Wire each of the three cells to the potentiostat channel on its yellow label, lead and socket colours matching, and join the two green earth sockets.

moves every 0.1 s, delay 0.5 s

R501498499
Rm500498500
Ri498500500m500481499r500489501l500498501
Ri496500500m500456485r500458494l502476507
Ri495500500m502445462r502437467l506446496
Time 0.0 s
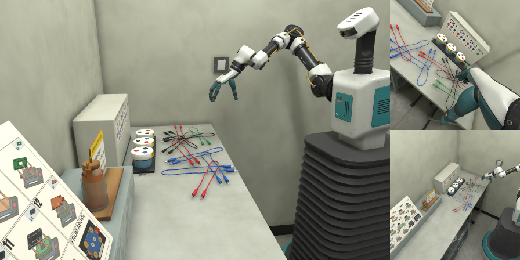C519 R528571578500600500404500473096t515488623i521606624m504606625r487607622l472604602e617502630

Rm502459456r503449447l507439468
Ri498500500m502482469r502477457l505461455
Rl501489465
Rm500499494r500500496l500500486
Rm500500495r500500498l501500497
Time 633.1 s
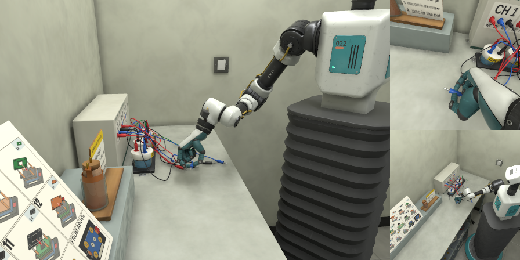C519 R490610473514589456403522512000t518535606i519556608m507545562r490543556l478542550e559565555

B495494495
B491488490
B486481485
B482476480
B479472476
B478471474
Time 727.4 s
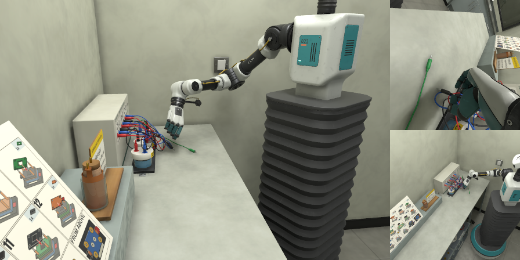C519 R466608548459591502525513404010t518530606i518565608m507544574r490540566l478539560e543553614

R493509495
R495505496
R497501498
hold
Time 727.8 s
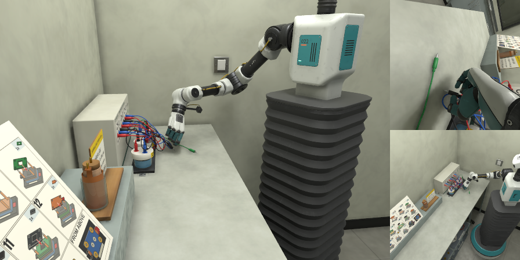C519 R467618548459591500525512404010t518530606i518565608m507544574r490540566l478539560e546559609

hold
Rt500505500i500495500
hold
Ri500495500
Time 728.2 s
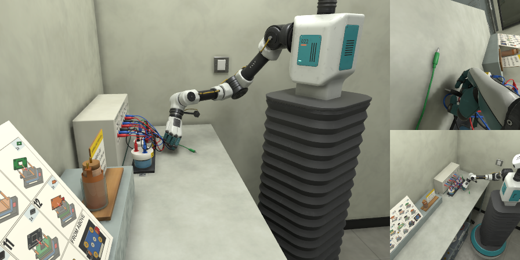C519 R464621547459591500525512404010t518530606i518565608m507544574r490540566l478539560e546562605

Ri501495500
Rt500501500i501495500
Rt500501500i501495500
Rt500503498i500496497
Ri500496497m500500499r500500499l501500498
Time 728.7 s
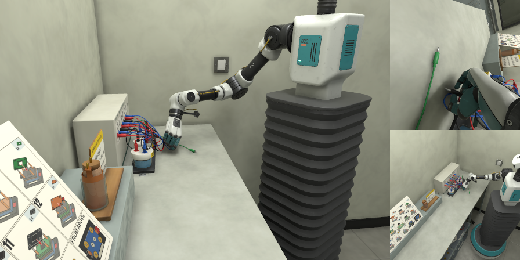C519 R464621547459591500525512404003t518533606i518561608m507544574r490540566l478539560e545562604

Rt501504498i501495498m500500498r500500498
Rt501505498i501495498m500500497
Rt501506498i501494497m500500497r500501498l500501498
Rt500507497i501493496m500500497r500500497
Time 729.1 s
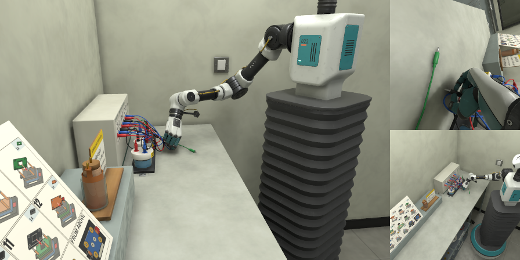C519 R464621547459591500525512404001t517534607i519557609m507544574r490540566l478539560e545562604

Rm500500497l500500498
Rt501508496i502492496m500500497r500500497l500500498
Rt501509496m500500497l500500498
Ri502491495l500501498
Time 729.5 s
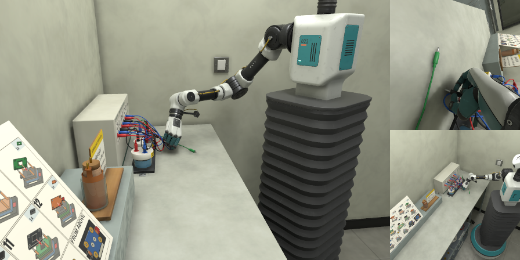C519 R464621547459591500525512404001t518534606i519556608m507544572r490540564l479539558e545562604

R500499499t501510495i501490494m500500498r499501498l500501498
hold
Rt501512494i501489493m500501498r500501498l500501498
hold
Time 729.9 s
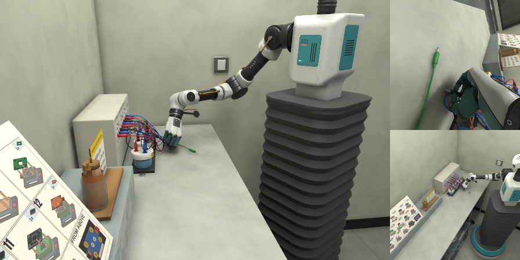C519 R464621547459591500525512404001t517534606i519556608m507544568r490540561l479540555e545562604

Rt502513493i502488492m500501498r500501498
hold
hold
hold
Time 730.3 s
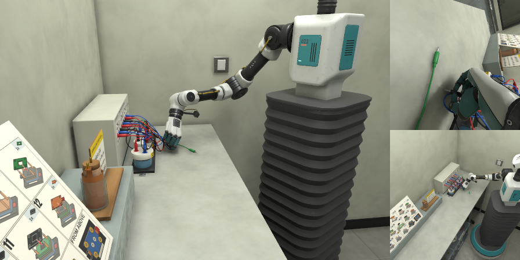C519 R464621547459591500525512404000t517534607i519556608m507544565r490541558l478541553e545562604

R501493499
R501484499
R501467499
R500455500500503498500
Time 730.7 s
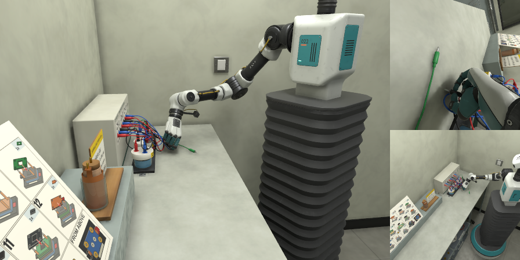C519 R464621547459591500525512404001t517535607i519556609m507545563r490542557l478541552e545562604

R500458501501511493500
R499469502501520488500t502514492i503487491r500501499l500500499
R498476502501525486500t502513493i503487492m500500499
R498480503501527486500
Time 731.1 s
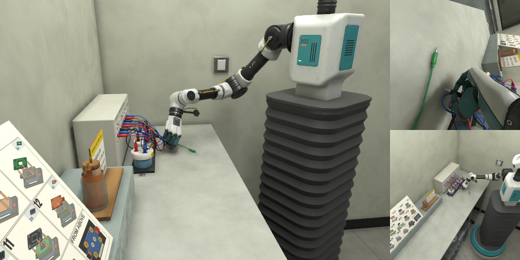C519 R464619547459591500525512404001t517535607i519556608m507545563r490542557l478541552e545561606

R499482503501528487500i503488492
R499482503501528488500
R499482504501528489500
R499483504500529489500
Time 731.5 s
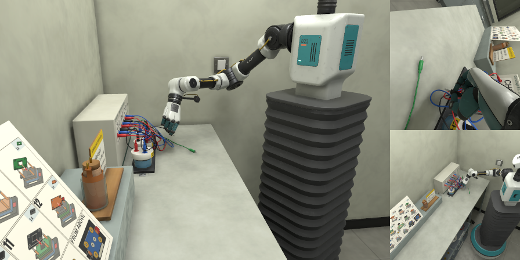C519 R464603548468594507511511401001t517535607i519556608m507545563r490542556l478542551e540552612

R500484504500529490500
R500485504500529491500
R499485503500529492500
R499486503500528492500
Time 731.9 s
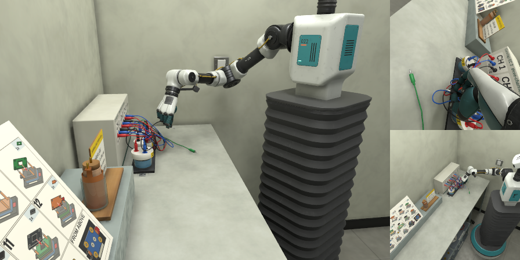C519 R464596550491598516475513404001t517535607i518556609m507545562r490543556l478542551e537550612

R500489503500523494500
R500493502500516496500
R501496501500508498500
hold
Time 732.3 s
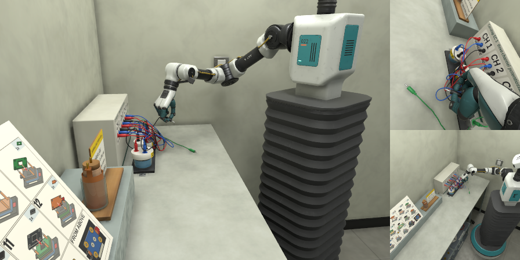C519 R464590552512598515440520422001t517535607i518556609m507545562r490543556l478542551e535547612

hold
R501498499500500500500
hold
B500500501
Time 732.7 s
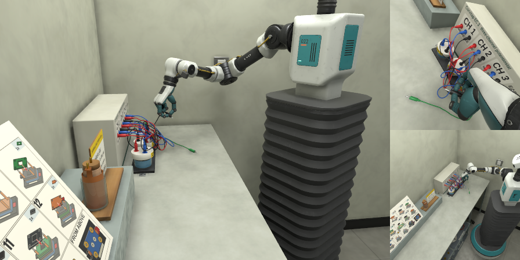C519 R464586553525596509420526446001t517535607i518556609m507545562r490543556l478542551e534546612

B500500511
B500500528
B501500545
B501500551
B501500548
B501500537
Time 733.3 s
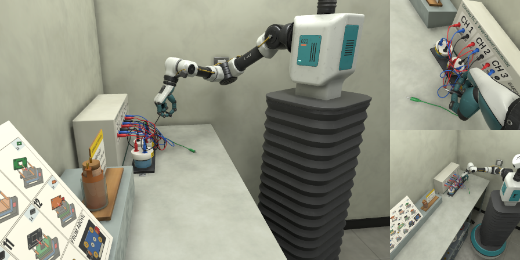C519 R464585553526596508419526447001t517535607i518556609m507545562r490543556l478542551e533546612

B500500518
hold
hold
hold
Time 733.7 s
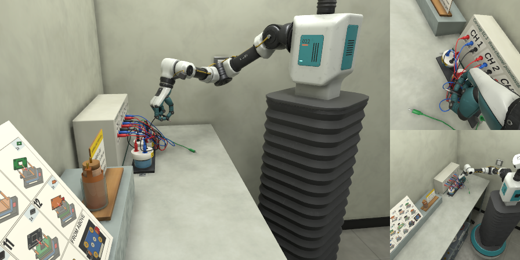C519 R462585534525596511427526437001t517535607i518556609m507545562r490543556l478542551e522546599

hold
hold
hold
hold
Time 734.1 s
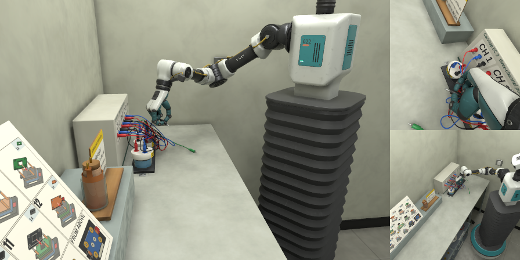C519 R462585526524596513430526434001t517535607i518556609m507545562r490543556l478542551e519546596

hold
hold
hold
R500498501500506498500
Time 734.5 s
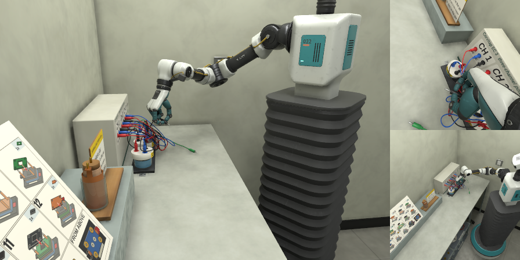C519 R462585526524596512430526434001t517535607i519556609m507545562r490543556l478542551e519546596

R499498504501513497500
R497497510503521495500
R495497516504527494500
R493496519504530495500
R493496520505530496500
R492496521505530497500
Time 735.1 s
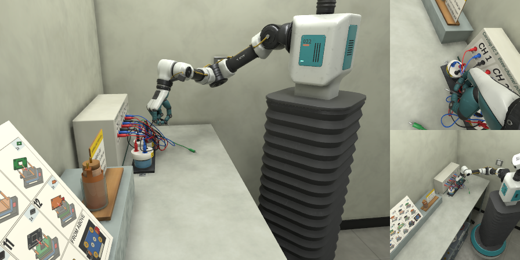C519 R462585526526596512428527436001t517535607i519556609m507545562r490543556l478542551e519546596

R492496521505530497500
R492496521504531498500
R492496520504530500500
R491496522504531501500
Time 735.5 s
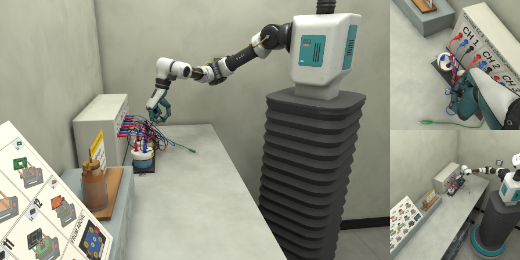C519 R459584533536593503411536471001t517535607i519556609m507545562r490543556l478542551e518542598

R492496522504531502500
R492496521503531502500
R491497520503530503500
R491497520502530504500
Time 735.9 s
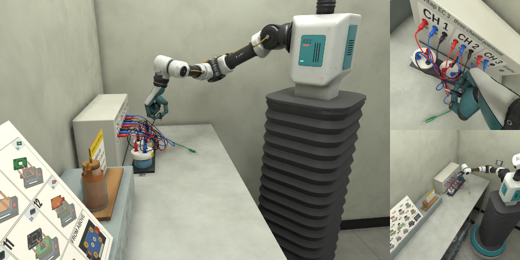C519 R456583540539592494409540508001t517535607i519556609m507545562r490543556l478542551e517540600

R491497520502530506500
R490497520501531507500
R490499519500530507500
R489500518499530508500
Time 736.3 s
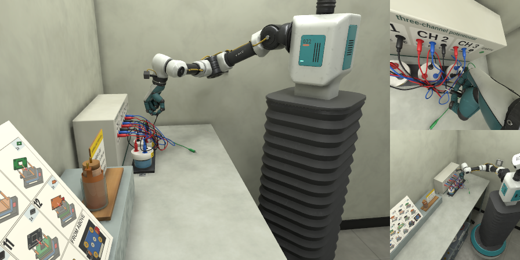C519 R452582550531593481423536553001t517535607i519556609m507545562r490543556l478542551e517536602

R488500517498530509500
R487501515496529510500
R486503513494527512500t501514492i503486491
R484506509491525513500t501513493i503487492
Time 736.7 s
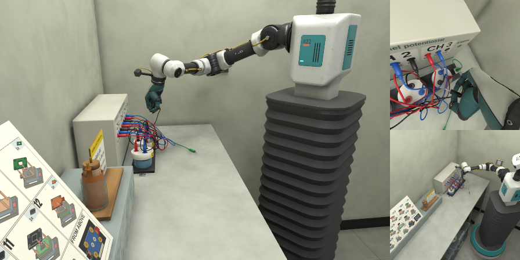C519 R447582557515595474446530579001t517535607i519556609m507545562r490543556l478542551e516534603

R481509505490522512500
R482509501493514508500
R484509498t501514492i503486491
R488506497t501516490i504484489
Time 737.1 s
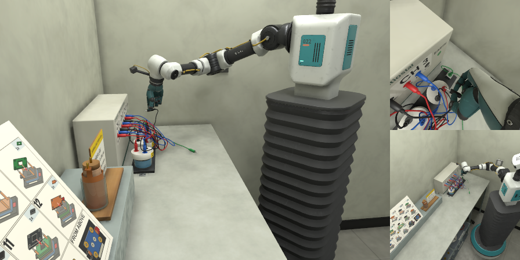C519 R441583564490595469481529594001t518535607i519556608m507545562r490543556l478542551e516533604

R493504497t501513493i503488492
R498501499
hold
hold
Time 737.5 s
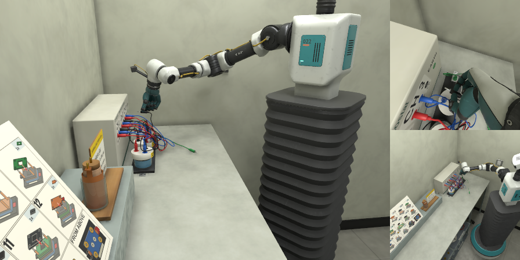C519 R432587567466587464504539592001t518535607i518556609m507545562r490543556l478542551e517537602

hold
R501498499
hold
R501498499500499500500
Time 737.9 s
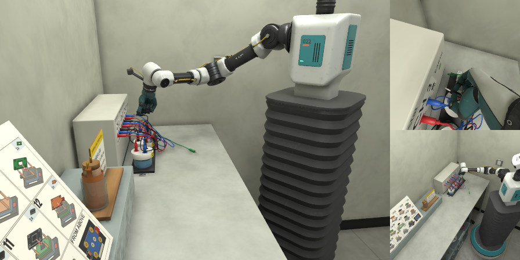C519 R428589566465587464504539592001t518535607i518556609m507545562r490543556l478542551e517544595

R498497500500495499500
R494496500501490497500
R492496501501488497500
R493496500501488497500
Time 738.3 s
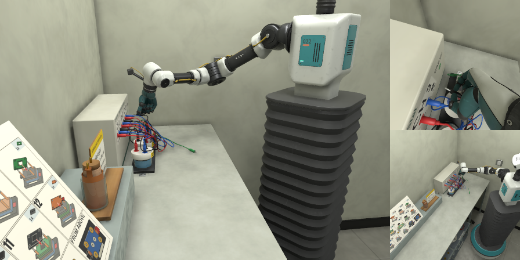C519 R428589567465587465504539592001t518535607i518556609m507545562r490543556l478542551e517544595

R495496500501490498500
R497497500501493499500
hold
R501498499500499500500
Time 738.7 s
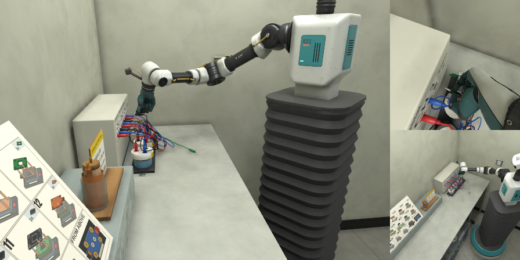C519 R426589567471588462497539592001t518535607i518556609m507545562r490543556l478542551e516544594

hold
Rt500512493i503487492
hold
hold
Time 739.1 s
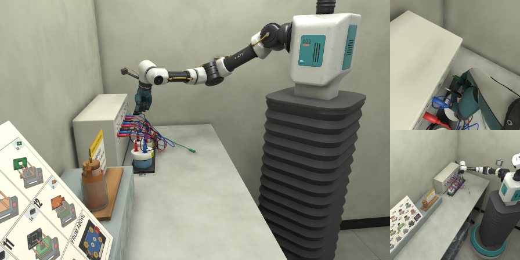C519 R424588567478589460486538591001t518535607i518556609m507545562r490543556l478542551e515543592

hold
hold
R502498500
hold
hold
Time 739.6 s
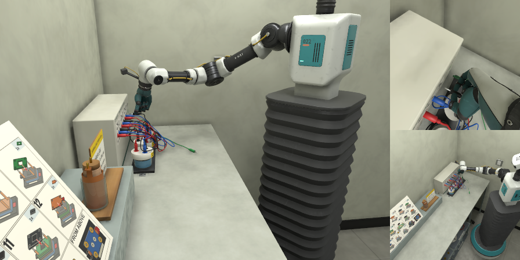C519 R424588567479589460486538591001t518535607i518556609m507545562r490543556l478542551e515544592

hold
hold
hold
R499498499
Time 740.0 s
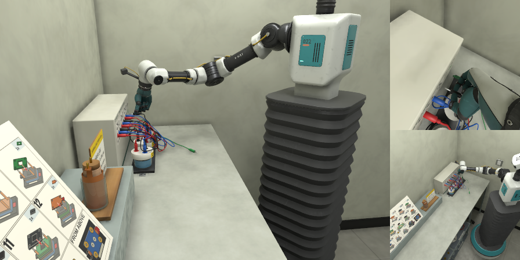C519 R424588567479589460486538591001t517535607i518556609m507545562r490543556l478542551e515543592

R497498499500500499500
R496498499
R496498499
R496498499
R497498499
R496497499
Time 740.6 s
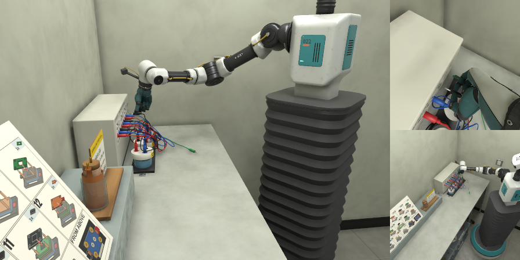C519 R424588567479589460486538591001t517535607i518556609m507545562r490543556l478542551e515544592

R496498499
hold
hold
hold
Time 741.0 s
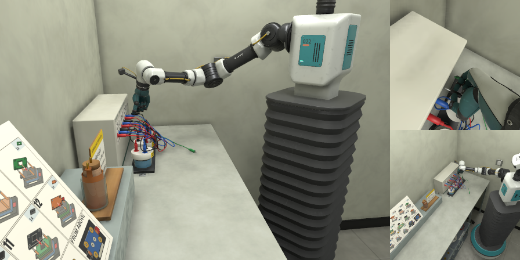C519 R421588566480589459486538591001t517535607i518556609m507545562r490543556l478542551e513545587

hold
hold
hold
hold
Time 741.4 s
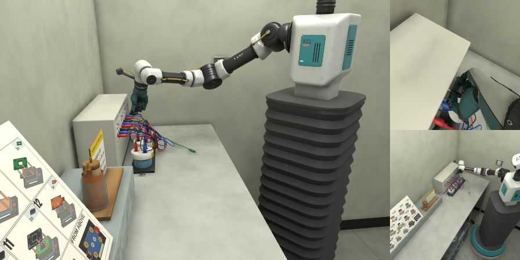C519 R420588566480589460486538591001t517535607i518556609m507545562r490543556l478542551e512546584

R499497499
R496498499
R495498499t500513493i503486490
R494498498t502516491i504484488
R495498498t502518490i504481486
R496497497t503520488i505480484
R496497497t503522486i505478482
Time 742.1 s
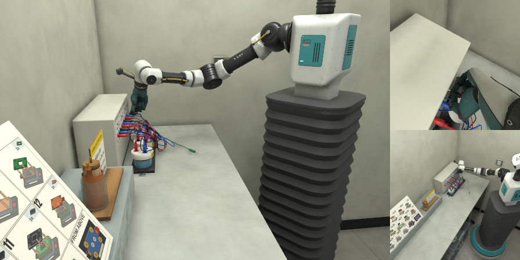C519 R419588566480589460486538591001t517535607i518556609m507545562r490543556l478542551e512546583

R494497496t504524484i506476480
R493497496
R493496495
R492496495
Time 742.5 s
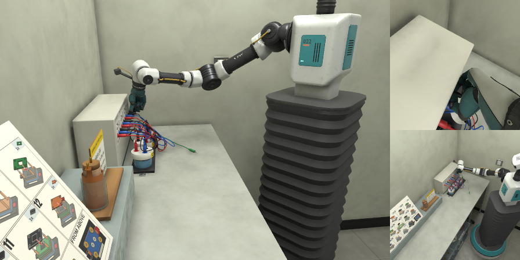C519 R418588566480589460486538591000t516535606i518556609m507545562r490543556l478542551e511546580

R493496495
R493496495t506524483i506476481
R491495494
R490495493
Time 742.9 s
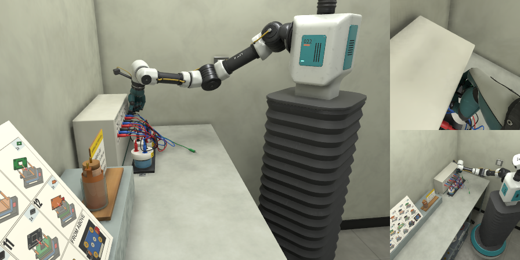C519 R417588566480589460487538591000t515536606i518556609m507545562r490543556l478542551e509546576

R499500498500500500500
hold
hold
hold
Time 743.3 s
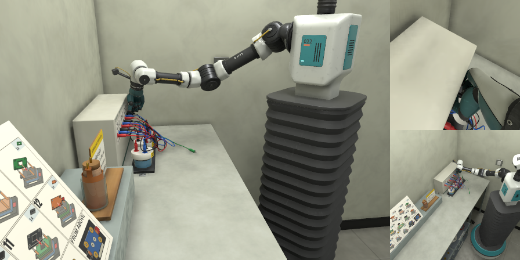C519 R416588566480589460487538592000t515536606i518556609m507545562r490543556l478542551e509545574

hold
hold
R500499498t505519488i504481486
R501499499t502507497i502493496
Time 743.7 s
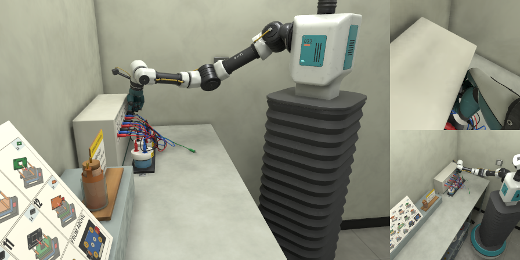C519 R416588566480589460488538592000t514536606i518556609m507545562r490543556l478542551e509546575

Rt500499500i500501500
R501498499t499497500i499503500
R502495500t500494501i499505500
R505488503t502493501i499508499m500499505r500498504l500499504
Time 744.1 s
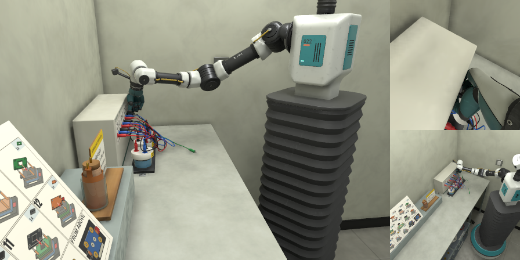C519 R416588566480589460488538592000t514536606i519556609m507545562r490543556l478542551e509546575

R511474508t503497500i499505499m500498507r500499504l500499503
R517462510t502497499i499505499m499498508r500498507l501498505
R521457500501496497500t501498499m499500506l500500503
R524458486502491493500m500500505r500500504l500501503
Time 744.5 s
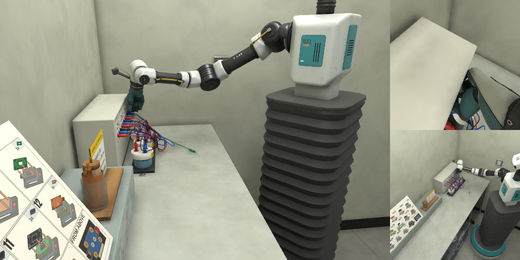C519 R416588566480589460487538592003t514534606i518558609m507545562r490543556l478542551e509545576

R523468468499488493500t501499500r500500502l500500503
R520479455495487495500m500500502r500500502l500500502
R517488449493487497500
R516491447491487498500r500500501l501499501
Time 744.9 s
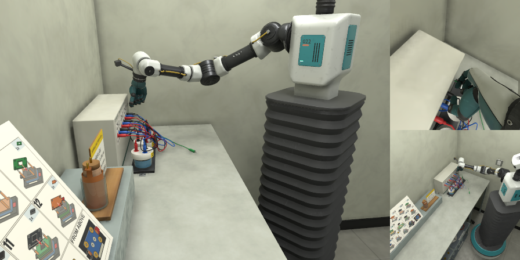C519 R421575568482590460486538592011t517528606i517566608m506543571r490541563l478540556e510539589

R515494447490487498500
R516495447490488499500
R516496447490489500500
R516497448490490500500
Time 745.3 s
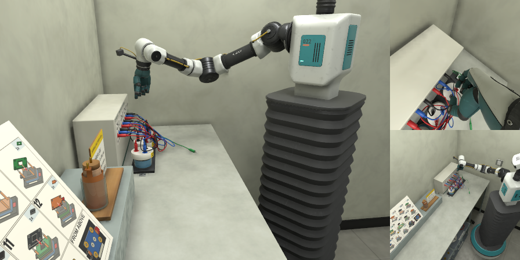C519 R429566554494589455475542587013t517527606i517567608m506543574r490541565l478540558e509538587

R516497448489491500500
R517497447489492500500
R518498447489493499500
R518498448490494499500
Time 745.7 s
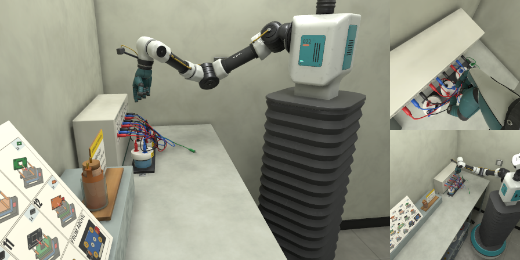C519 R436564529506582443460555574013t517527606i517567608m506543574r490541566l479539559e509546574

R518498448490495500500
R517498449491496501500
R513498459494498501500
R509498472497500501500
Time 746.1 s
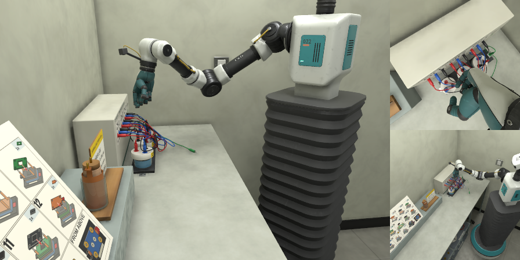C519 R442563509512573433453564561013t517527606i517567608m506543574r490541566l479539559e510550565

R505499487
hold
R501498501
hold
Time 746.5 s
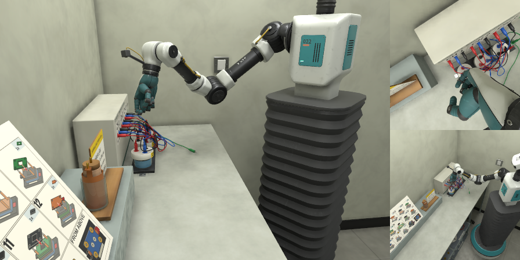C519 R449562488517564425449571549013t517527606i517567608m506543574r490541566l479539559e513555550

hold
B498497498
B494492494
B489485491
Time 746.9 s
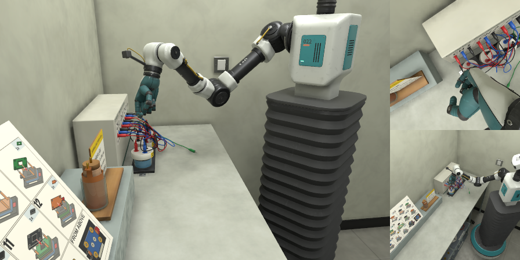C519 R450563483517563424449571548013t517527606i517567608m506543574r490541566l479539559e515556543

B484479488
B480475484
B478471482
B476468480
